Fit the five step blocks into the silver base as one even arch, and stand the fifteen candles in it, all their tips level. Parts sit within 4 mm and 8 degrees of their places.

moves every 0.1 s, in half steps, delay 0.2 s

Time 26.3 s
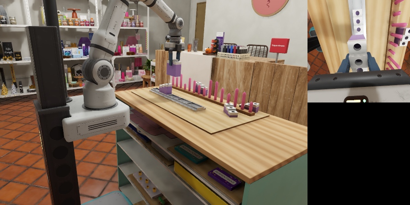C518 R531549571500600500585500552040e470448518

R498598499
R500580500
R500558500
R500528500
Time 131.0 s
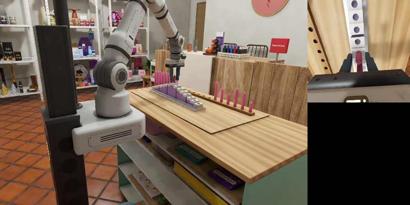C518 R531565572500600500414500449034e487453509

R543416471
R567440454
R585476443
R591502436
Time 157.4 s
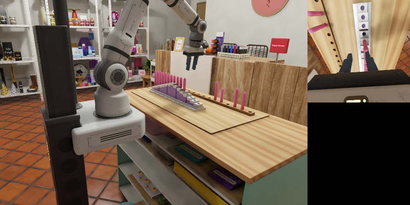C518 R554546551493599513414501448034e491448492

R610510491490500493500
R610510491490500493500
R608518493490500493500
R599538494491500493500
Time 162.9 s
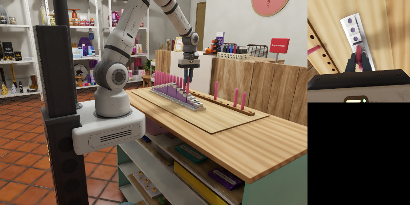C518 R547564545501600500406501467015e491450496

R498510499500468500500
R498510499
R498510499500494500500
R500510500
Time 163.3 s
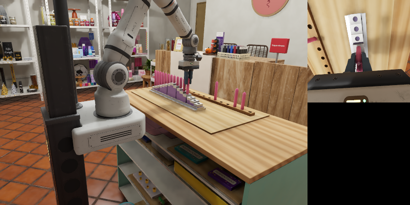C518 R547566545501600500414500449015e492450497

R500508500
hold
hold
hold
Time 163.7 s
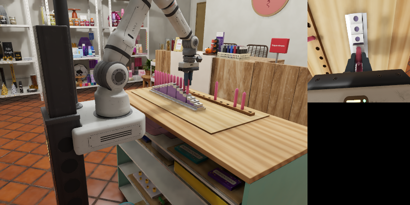C518 R547568545501600500414501448015e493451497

R500500500500500500519
hold
hold
hold
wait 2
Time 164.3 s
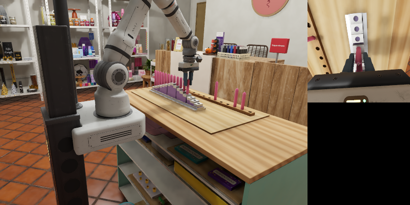C518 R547568545501600500414501448028e493451497

R500494500
R500472500
R501444498
R505416495
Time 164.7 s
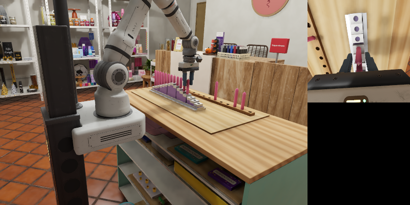C518 R547567545501600500414500448034e492450497

R519404493
R547414482
R574438473
R593472464
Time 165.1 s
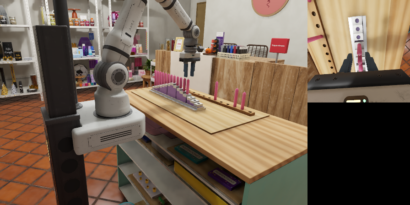C518 R549553544501600500414501448034e488447492

R602498460
R607512459
R607516459500500500500
R605518459
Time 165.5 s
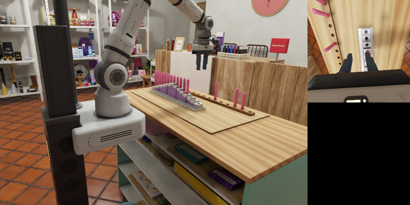C518 R566545537500600500414500448034e495449490

R605518459
R604516461
R604518461
R604520461
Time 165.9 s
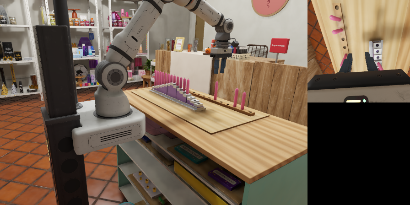C518 R591549528500600500414500448034e514460491

R598530461
R581554469
R558580477
R530596488
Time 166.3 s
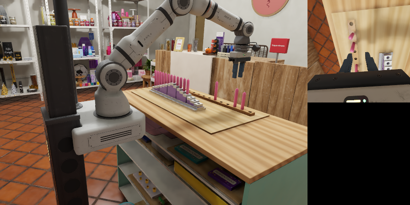C518 R611554520500600500414500448034e529474490

R509598496
R498582501
R498560501
R500528500
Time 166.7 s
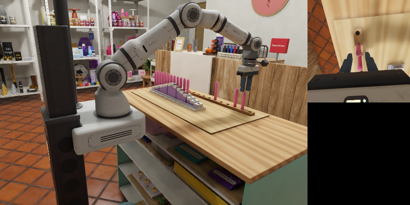C518 R617571517500600500414500448034e534481490

hold
R498498499
hold
R500500500500500500476
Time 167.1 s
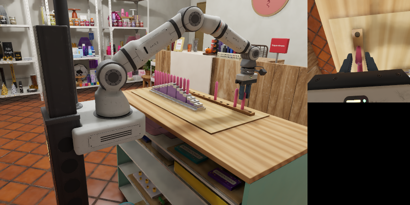C518 R617579518500600500414500448034e536484491

hold
hold
hold
hold
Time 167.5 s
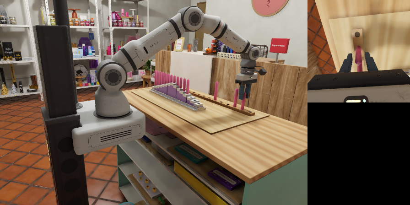C518 R617579518500600500414500448033e536484491

hold
R500498500
R500492500500500500494
R498482499
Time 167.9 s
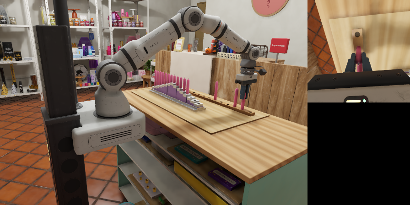C518 R617579518500600500414500448015e536484491

R498456501
R489432503500502500500
R461418512500506500500
R432424521500508500500
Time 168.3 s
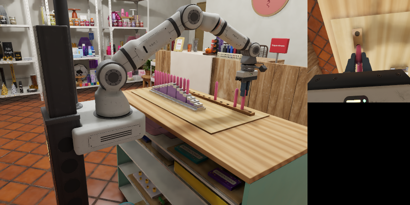C518 R616571518500600500414500449015e534480491

R407442528500510500500
R396462531500512500500
R389476533499512502500
R388480535499510502500
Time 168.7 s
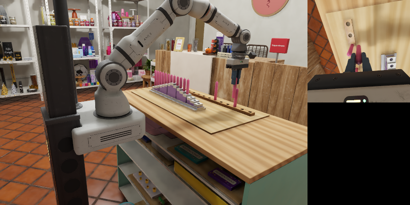C518 R602560522501600500411501454015e524469491

R388480535501510502500
R389480533501510502500
R387482533500510500500
R389488533500510500500
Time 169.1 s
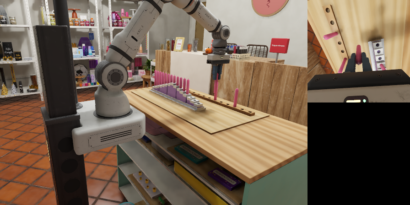C518 R576555530500600500408501462015e504454491

R395508533499510502500
R410530527499510502500
R443546517499508502500
R473546509
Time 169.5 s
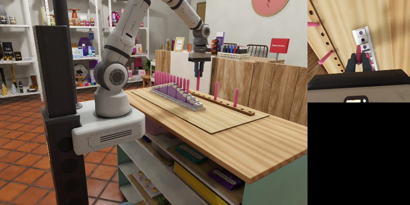C518 R555556537501600500405501468015e492448491

R493530502
R500512500
hold
hold
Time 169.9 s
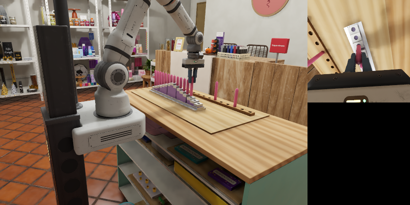C518 R552563538500600500405500470015e492449493

hold
R500504500
R500508500
R500512500500490500500
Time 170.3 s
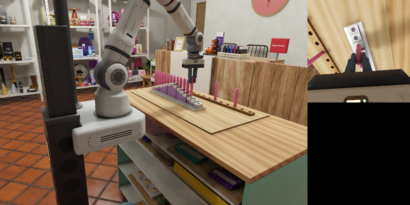C518 R552563538500600500405500470015e493449493

R500510500500478500500
R500510500500468500500
R500510500501466498500
R500510500500476500500
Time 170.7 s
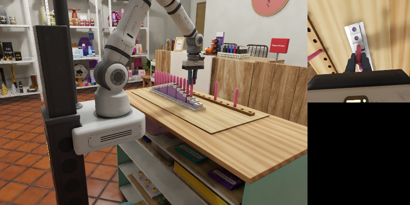C518 R552565538500600500409500458015e494450494

R498510499500490500500
R501510498
R501508498
hold
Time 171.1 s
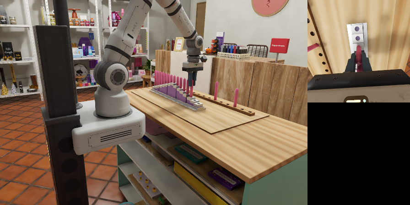C518 R552568538500600500414500448015e494450494

hold
R500500500500500500519
hold
hold
hold
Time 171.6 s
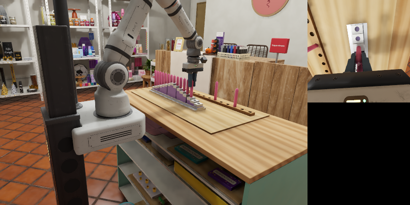C518 R552568538500600500414500448019e495450494

hold
hold
R500492500
R500472500
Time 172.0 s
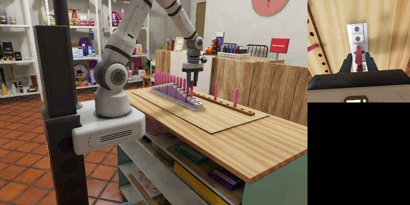C518 R552568538500600500414500448034e495450494

R500444500
R506418500
R519408497
R548416493
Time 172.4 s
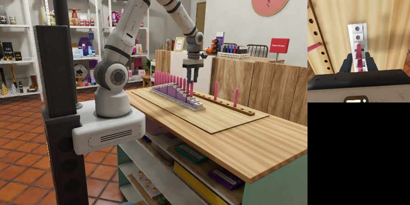C518 R552561538500600500414500448034e492449492

R574436487
R594470485
R604496483
R609512483
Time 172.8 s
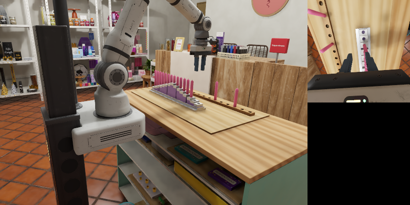C518 R565545535500600500414500448034e494449489

R611514481
R609516481
R607516482
R606522484
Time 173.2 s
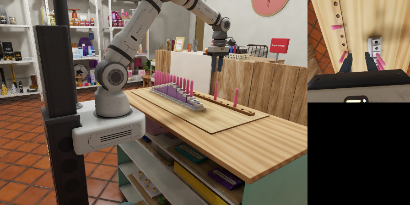C518 R588547532500600500414500448034e510458492

R598532484
R578558487
R552582492
R524598496
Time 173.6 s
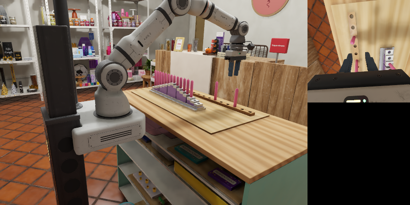C518 R608554528500600500414500448034e525472494

R506594500
R498576499
R498554499
R500526500
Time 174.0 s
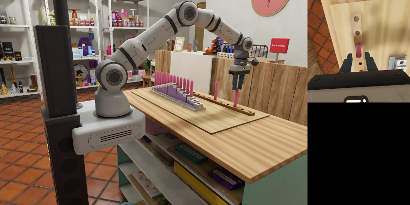C518 R611573528500600500414500448034e531480496

hold
hold
hold
R498500499500500500476
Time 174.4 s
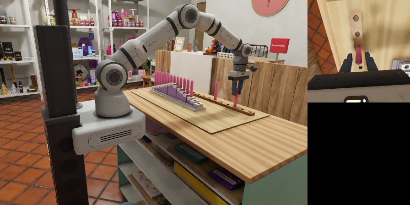C518 R611576528500600500414500448034e532481496

hold
hold
hold
hold
hold
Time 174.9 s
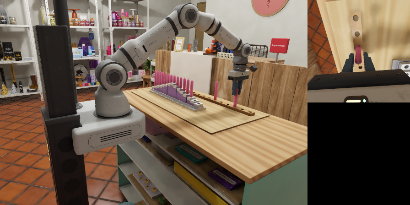C518 R611576528500600500414500448016e532481496

R500498500
R500492500500500500494
R500480500500500500504
R498454499
R487430501
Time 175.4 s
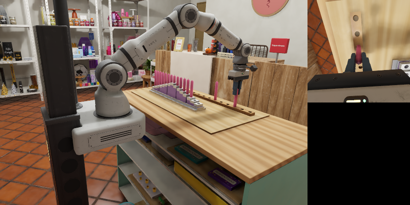C518 R611575528500600500414500448015e532480496

R458418503500504500500
R428426505500508500500
R403446504500512500500
R391464505500514500500
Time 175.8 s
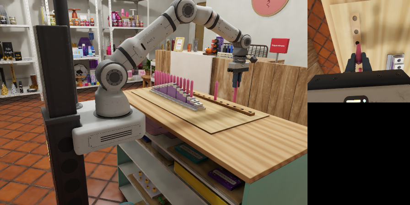C518 R608564528500600500414500449015e527474495

R384476505499514502500
R384480505499514502500
R384484505501514502500
R388492506501514502500
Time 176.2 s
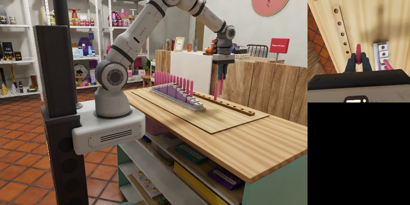C518 R583555529501600500409501458015e506455491

R393512505499512502500
R412534504500512500500
R445548503500508500500
R477544502499506502500
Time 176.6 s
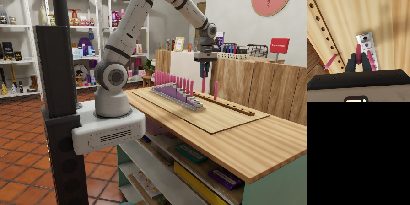C518 R563554530501600500406501466015e495449489

R494528500
hold
hold
hold
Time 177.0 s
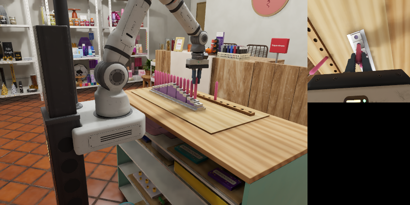C518 R556563531500600500404500471015e494449490

hold
hold
R500502500
R502508501
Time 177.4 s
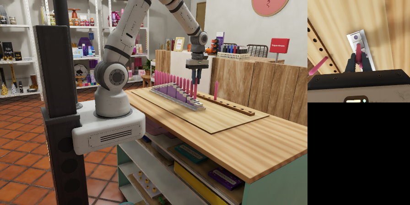C518 R556563531500600500404500471015e494448490

R502512501500492500500
R500512500500480500500
R498510499500470500500
R498510499500466500500
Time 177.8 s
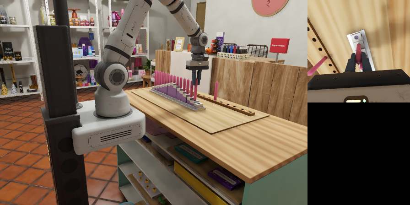C518 R556565531500600500406500465015e495449490

R500512500500474500500
R500512500500486500500
R500512500
R500508500
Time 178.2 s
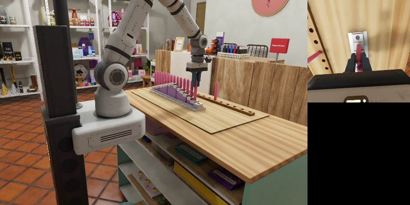C518 R556567531500600500414500449015e496450491

hold
hold
R500502500500500500519
hold
hold
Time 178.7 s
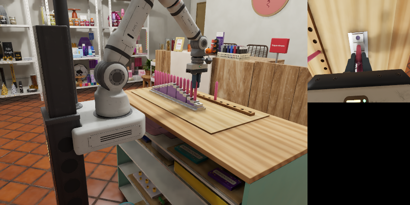C518 R556568531500600500415500448015e496450492

hold
hold
hold
R500486500
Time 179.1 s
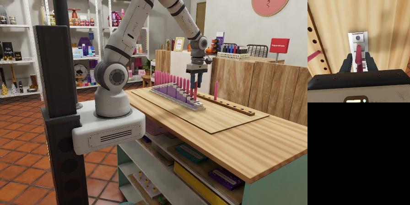C518 R556568531500600500415500448034e496450492

R500464500
R502436501
R505414504
R519410514
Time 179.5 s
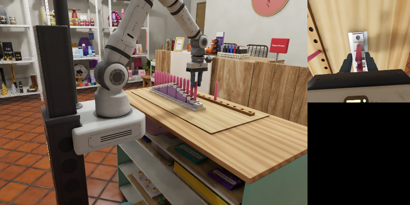C518 R556564531500600500415500448034e493448490

R539418532
R561444548500500500500
R577474559
R584498563
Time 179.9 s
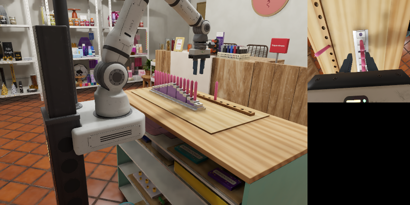C518 R560548534500600500415500448034e491447488

R586510565
R584518565
R582524564
R572542555
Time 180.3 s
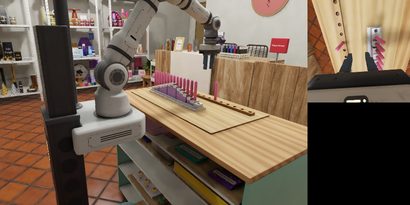C518 R579546548500600500414500448034e508460500

R553568540
R531588523
R512596510
R501588502
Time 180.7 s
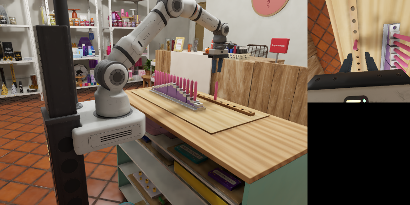C518 R592556558500600500414500448034e519474508

R498570499
R498542499
R498518499
hold
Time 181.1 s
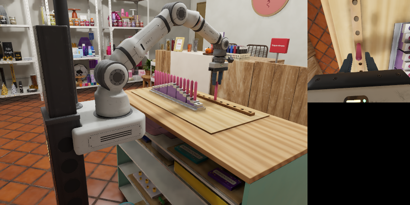C518 R593573559500600500414500448034e522478511

hold
hold
R501500498500500500476
hold
hold
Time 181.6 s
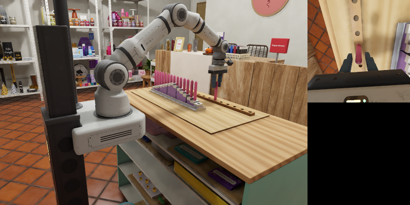C518 R592574559500600500414500448034e522478511

hold
hold
hold
R500496500
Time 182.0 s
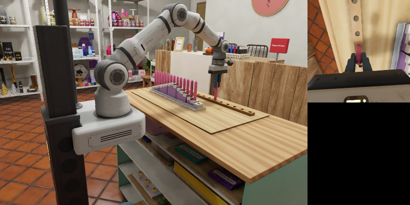C518 R593574559500600500414500448015e522478511

R500490500500500500494
R498470499500500500504
R496444499
R487424486500502500500
R468414466500506500500
